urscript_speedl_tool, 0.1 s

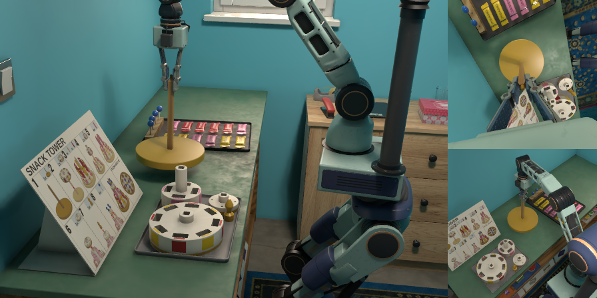R -157 455 1610, -1 100 0, 97 1 -22, 15. Base. Camera 1518, 1 39 92, 100 -2 0

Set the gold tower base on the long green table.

speedl(in_tool([0.078, 0.172, -0.010, 0.00, 0.00, 0.00]), a=5)
rq_move(254)
set_base([0.000, 0.000, 0.00])
